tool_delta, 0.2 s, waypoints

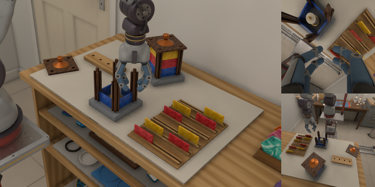R 5 585 896, -1 100 0, 100 1 -1, 25, tips 19 -21 147, 18 20 146, -18 20 147, -18 -20 146. Camera 1624, 3 57 82, 100 -5 0

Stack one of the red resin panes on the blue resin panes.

R478511510500500481499i500500500m500500500r500500500
